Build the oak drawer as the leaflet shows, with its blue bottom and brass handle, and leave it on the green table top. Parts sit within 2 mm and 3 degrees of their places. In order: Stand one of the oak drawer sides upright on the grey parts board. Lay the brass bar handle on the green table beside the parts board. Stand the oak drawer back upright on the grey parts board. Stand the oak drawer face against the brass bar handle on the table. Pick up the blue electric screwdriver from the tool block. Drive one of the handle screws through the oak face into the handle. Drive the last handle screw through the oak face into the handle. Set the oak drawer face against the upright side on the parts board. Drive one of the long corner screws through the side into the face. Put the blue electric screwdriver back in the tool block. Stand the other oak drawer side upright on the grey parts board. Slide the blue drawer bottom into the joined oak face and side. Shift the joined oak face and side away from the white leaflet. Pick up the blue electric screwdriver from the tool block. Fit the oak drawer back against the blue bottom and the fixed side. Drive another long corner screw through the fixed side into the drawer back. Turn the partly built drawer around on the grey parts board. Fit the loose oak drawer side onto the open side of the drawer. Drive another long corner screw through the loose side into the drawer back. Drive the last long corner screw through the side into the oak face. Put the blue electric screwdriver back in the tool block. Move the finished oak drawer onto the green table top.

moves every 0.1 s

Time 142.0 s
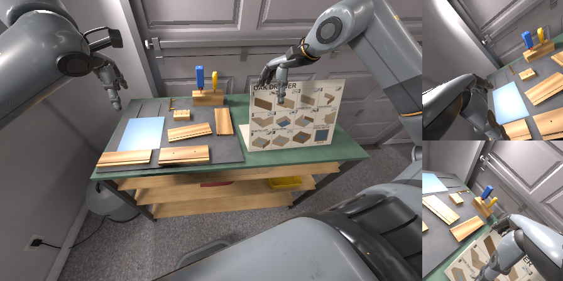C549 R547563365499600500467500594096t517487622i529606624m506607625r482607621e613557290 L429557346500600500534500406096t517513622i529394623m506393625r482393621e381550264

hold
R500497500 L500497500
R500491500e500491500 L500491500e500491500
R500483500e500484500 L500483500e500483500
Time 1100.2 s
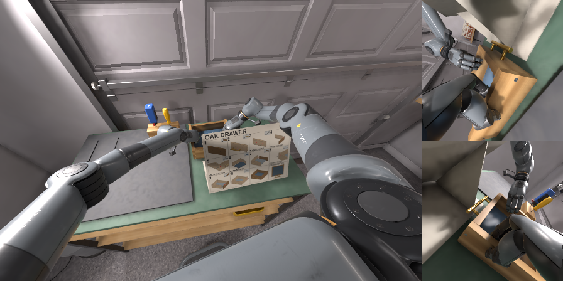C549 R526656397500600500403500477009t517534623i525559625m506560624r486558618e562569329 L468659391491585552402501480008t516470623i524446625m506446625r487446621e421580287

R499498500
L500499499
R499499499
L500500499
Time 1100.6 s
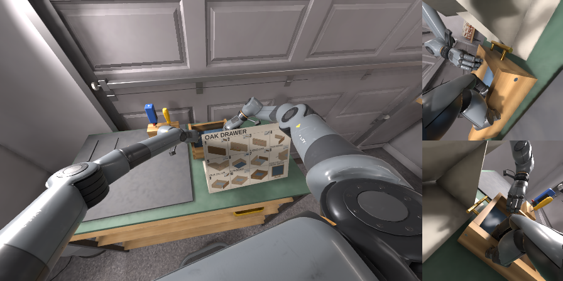C549 R526656397500600500403500477009t517534623i525559625m506560624r486558618e561570329 L468659391491585552402501480008t516470623i524446625m506446625r487446621e421580288

R499501499500500500500t508534484i498480491m500494498r501492496 L499502500t505463484i498519491m500511494r501507497
Rt503512496i499493497m500498499r500497499 Lt502487496i499507497m500504498r500502499
Rt500499500i500501500m500501500r500501500 Lt500501500i500499500m500499500r500499500
R500502500t500499500m500502500r500502500 Lt500501500i500499500m500499500r500499500
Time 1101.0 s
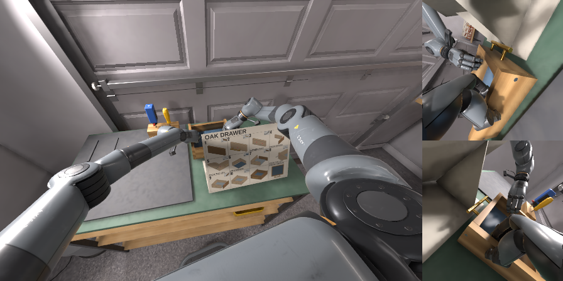C549 R525657397500600500403500477011t516532624i525560625m506560624r486558618e561571330 L468660391491585552402501480010t516472623i524445625m506445625r487445621e422581288

Rt500499500i500502500m500503500r500502500 Lt500501500i500498500m500498500r500498500
Rt500499500i500502500m500503500r500503500 Lt500501500i500498500m500498500r500498500
Rt500494499i501506500m500505500r499506501 Lt500504500i501493500m500493500r499494500
Rt501489499i501510500m500510500r499514502 Lt501508500i501485500m500487500r499487500
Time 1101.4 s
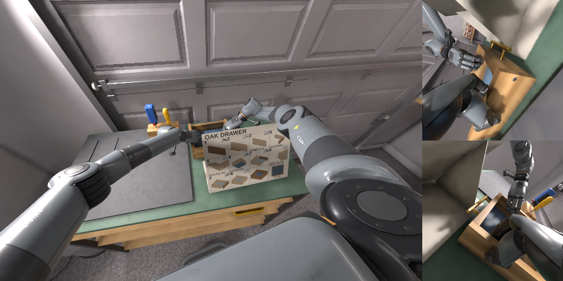C549 R525657397500600500403500477017t516530624i525563625m506564624r486562618e561571330 L468660391490585552402501480016t516474623i525442625m506442625r486442621e422581288

R500499500t501488500i501511500m500512501r499515502 Lt501510500i502483500m500484500r499489499
Rt500493500m500508500r499511502 L500499499t500505500i501489500r499489500
Rm500503500r500504501 Lt500501500r499493500
Rr500499501
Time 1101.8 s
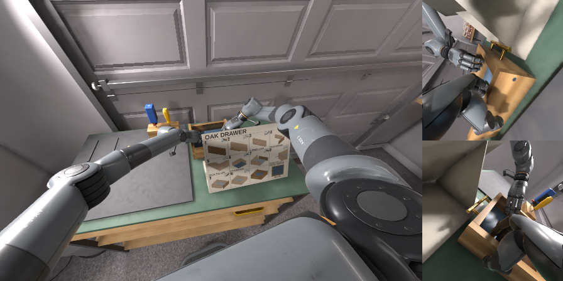C549 R526657397500600500403500477038t517519623i526573625m506574624r485577621e561571330 L468660391490585552402501480039t517482623i526426625m506426625r485429621e421581288

Rr500497500
L499500500t500499500
hold
hold
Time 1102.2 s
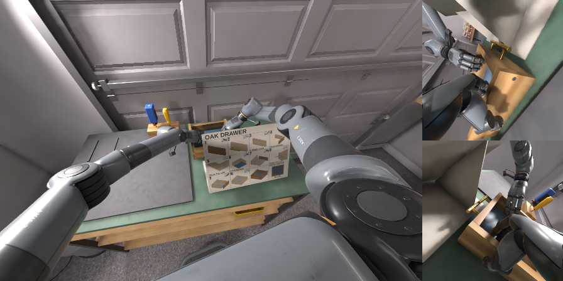C549 R526657397500600500403500477039t517519623i526574625m506574624r485574621e561571330 L468660391490585552402501480038t517481623i526426625m506426625r485426621e421581288

L499499499
hold
R500499500 L498498500
R500495500 L498495500
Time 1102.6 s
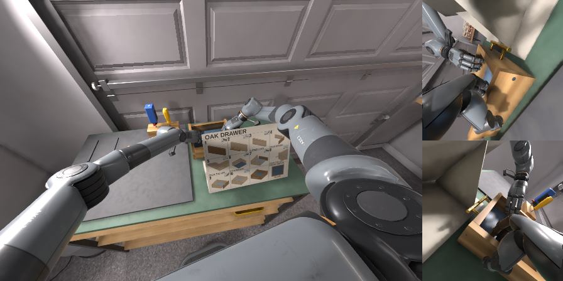C549 R526657397500600500403500477039t517519623i526574625m506574624r485574621e561571330 L467660391490585552402501480038t517481623i526426625m506426625r485426621e421581288

R500490499 L499490500
R500483499 L500482499
R501476499 L500475499
R503469499 L497470498
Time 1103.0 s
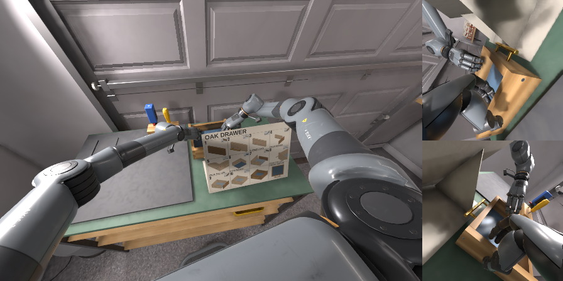C549 R526650397500600500403500477039t517519623i526574625m506574624r485574621e565563330 L467653391490585552402501480038t517481623i526426625m506426625r485426621e416577288

R505463499 L495466496e478478497
R508456498 L490465491e473476495
R512452496 L486465487
R517449494 L480467480
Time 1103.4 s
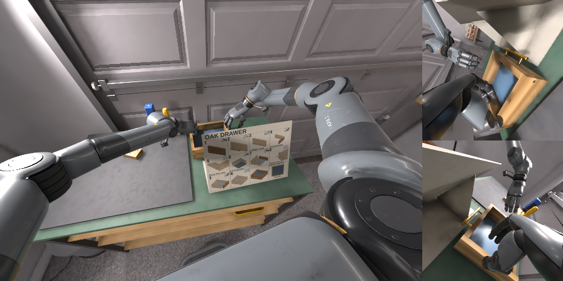C549 R528635397500600501403500477039t517519623i526574625m506574624r485574621e573549329 L464640388490585552402501480038t517481623i526426625m506426625r485426621e405567285

R522448493 L476469474
R528449490 L471472469
R532451488 L468475465
R538455485 L467480462e464480463
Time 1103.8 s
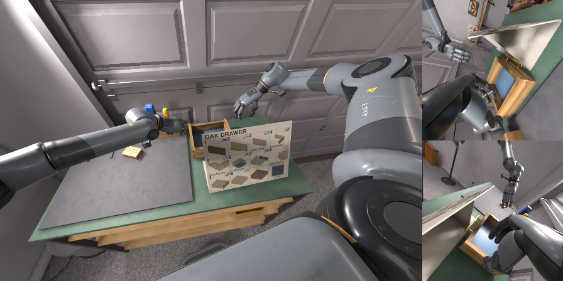C549 R540610393500600501403500477039t517519623i526574625m506574624r485574621e583536322 L452626375490584553402501480038t517481623i526426625m506426625r485426621e389560274

R543459482 L468484460e469480463
R548466479 L469487460
R552472477498500500500 L470490461
R554480475 L475493467
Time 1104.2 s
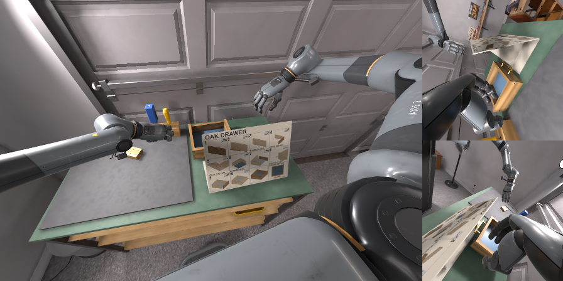C549 R557597386500600501403500476039t517519623i526574625m506574624r485574621e595530310 L440620360490584553402501480038t517481623i526426625m506426625r485426621e377552257

R555488474499500500500 L481495474
R555496473 L488498483
R554503472499500500500 L494499492
R552512473
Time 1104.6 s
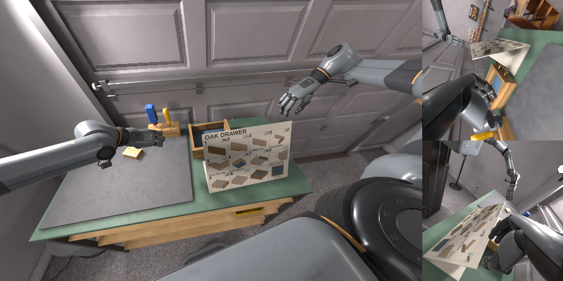C549 R583593373500600501403500477039t517519623i526574625m506574624r485574621e605530298 L433618350490585552402501480038t517481623i526426625m506426625r485426621e373549248

R550519475
R546526479
R542533483 L499500500
R536540488
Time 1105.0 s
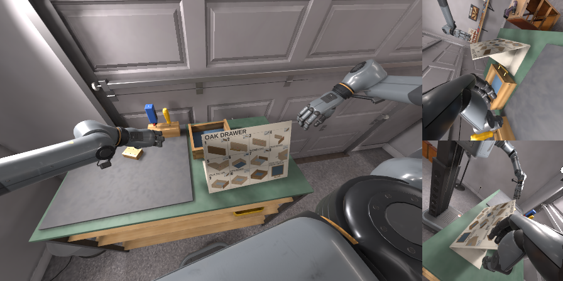C549 R603603364499600500403499477039t517519623i526574625m506574624r485574621e608532293 L433618349490585552402501480038t517481623i526426625m506426625r485426621e373549248

R529544492e498514510
R520547495e498519512
R513549497
R506546499
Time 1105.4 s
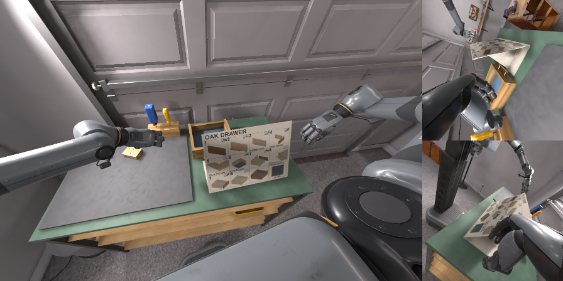C549 R612621361499600500403499477039t517519623i526574625m506574624r485574621e607540299 L433618349490585552402501480038t517481623i526426625m506426625r485426621e373549248

R502542501
R499536501
R497530501
R497521501
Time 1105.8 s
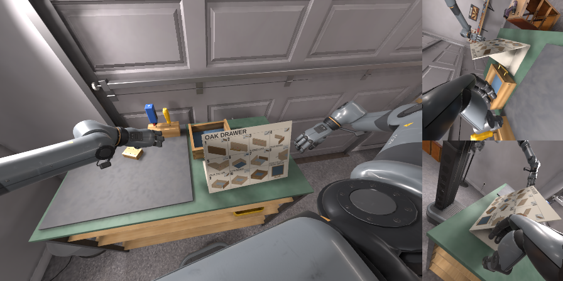C549 R613639361499600499403499477039t517519623i526574625m506574624r485574621e605548304 L433618349490585552402501480038t517481623i526426625m506426625r485426621e373549248

R497513501
R498506500
hold
hold
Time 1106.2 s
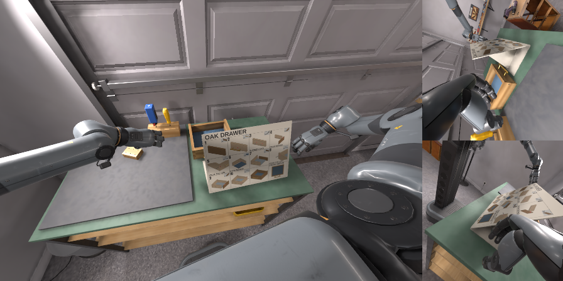C549 R612643362499600500403499477039t517519623i526574625m506574624r485574621e604550305 L432618349490585552402501480038t517481623i526426625m506426625r485426621e373549248

hold
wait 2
R501500501
hold
hold
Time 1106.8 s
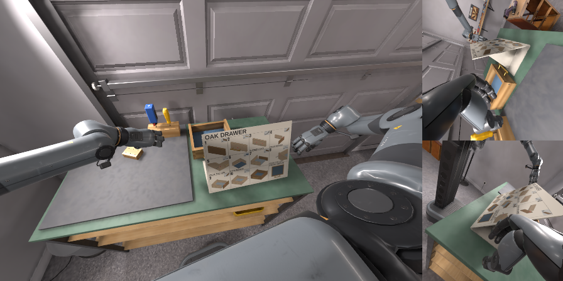C549 R612643362499600500403499477039t517519623i526574625m506574624r485574621e604551305 L433618349490585552402501480038t517481623i526426625m506426625r485426621e373549248

hold
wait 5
R498500500
R496500499
R493500498
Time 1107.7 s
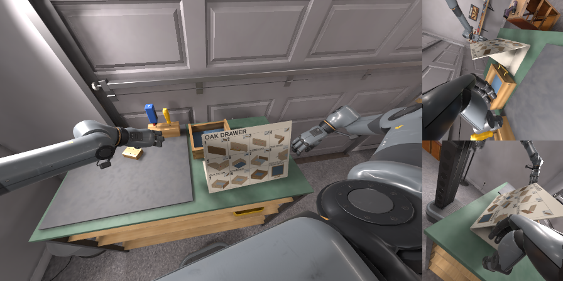C549 R611643362500600500403499477039t517519623i526574625m506574624r485574621e604550305 L433618349490585552402501480038t517481623i526426625m506426625r485426621e373549248

R491500498
R489499498
R488499498
R488500497
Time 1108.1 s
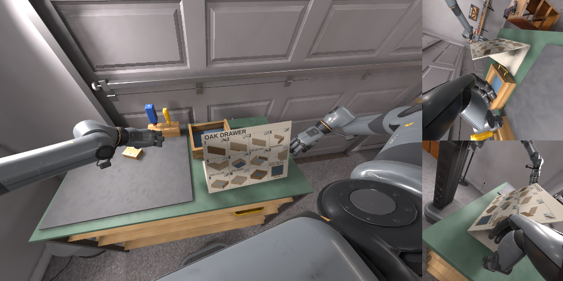C549 R607643361500600500403500477039t517519623i526574625m506574624r485574621e605548303 L433618349490585552402501480038t517481623i526426625m506426625r485426621e373549248

R489500497
R489500498
R490500498
R490500497
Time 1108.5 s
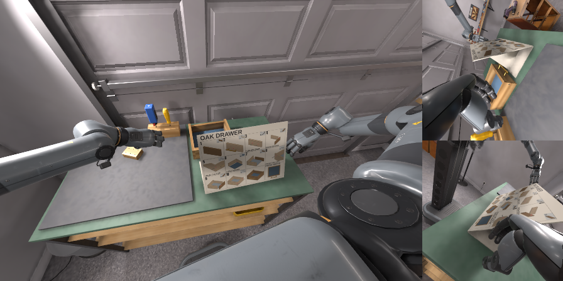C549 R602643360500600500403500477038t517519623i526574625m506574624r485574621e605546302 L433618349490585552402501480038t517481623i526426625m506426625r485426621e373549248

R490500497
R490500498m500500501
R492500499
R495500499
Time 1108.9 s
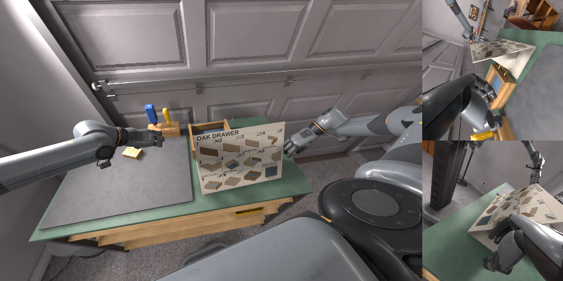C549 R598643359499600500403499477038t517519623i526574625m506574625r485574621e606544301 L433618349490585552402501480038t517481623i526426625m506426625r485426621e373549248

R497500499m500501500
R498500500
hold
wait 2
R504498500m500501499
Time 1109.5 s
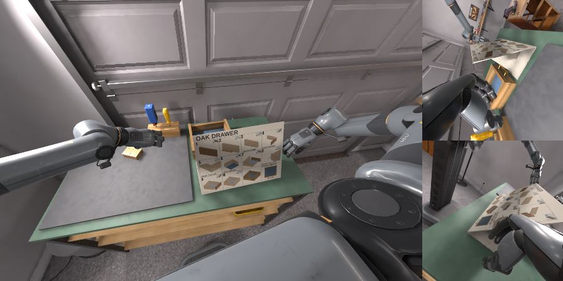C549 R598643359499600500403499477039t517519623i526574625m506574625r485574621e606544301 L432618349490585552402501480038t517481623i526426625m506426625r485426621e373549248

R509497501
R517496502
R523494502
R526489500m500499500
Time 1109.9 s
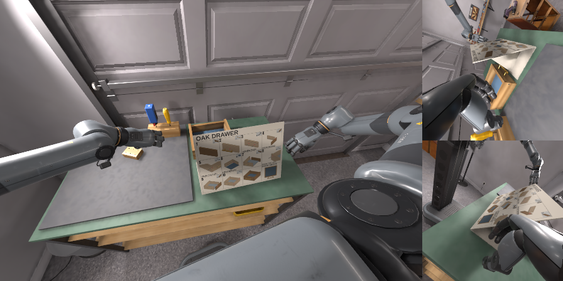C549 R603642360499600500403499477039t517519623i526574625m506575624r485574621e606545302 L433618349491585552402501480038t517481623i526426625m506426625r485426621e373549248

R525483498
R521475494
R517470490
R513469488
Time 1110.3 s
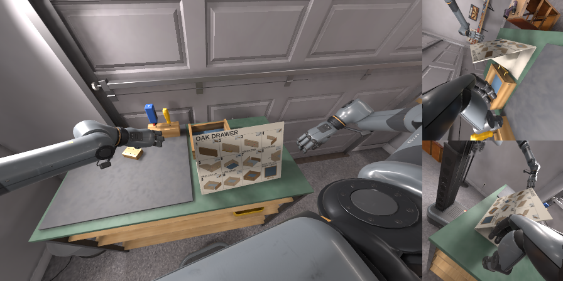C549 R614632357500600500403500477038t517519623i526574625m506574624r485574621e608542298 L432618349490585552402501480038t517481623i526426625m506426625r485426621e373549248

R510472488
R507478492
R504486495
R502493498
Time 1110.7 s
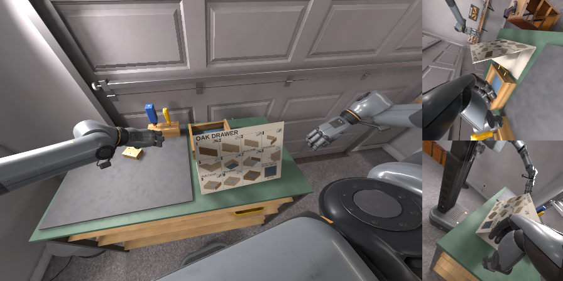C549 R617622354500600500403500477038t517519623i526574625m506574624r485574621e610537292 L433618349490585552402501480038t517481623i526426625m506426625r485426621e373549248

hold
hold
hold
hold
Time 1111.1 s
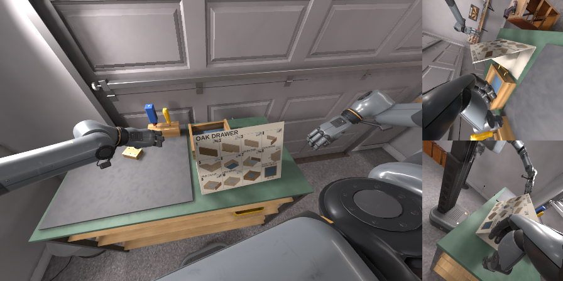C549 R617622354500600500403500477038t517519623i526574625m506574624r485574621e610537292 L433618349490585552402501480038t517481623i526426625m506426625r485426621e373549248

hold
hold
hold
hold
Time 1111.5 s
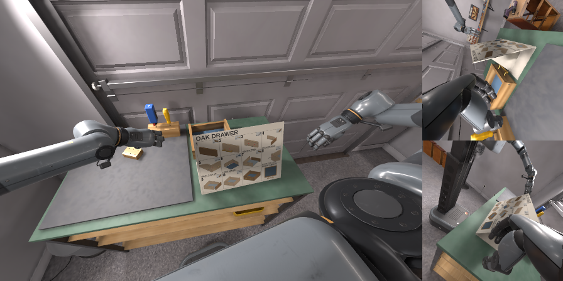C549 R617622354500600500403500477038t517519623i526574625m506574624r485574621e610537292 L433618349490585552402501480038t517481623i526426625m506426625r485426621e373549248

hold
hold
hold
hold
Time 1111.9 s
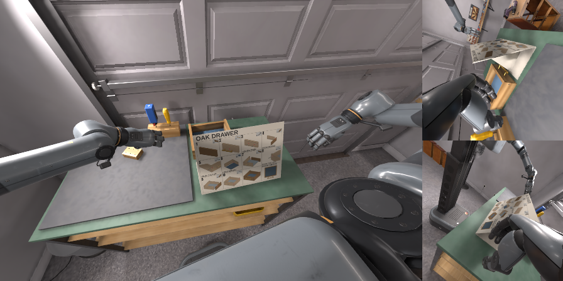C549 R617622354500600500403500477038t517519623i526574625m506574624r485574621e610537292 L433618349490585552402501480038t517481623i526426625m506426625r485426621e373549248

done
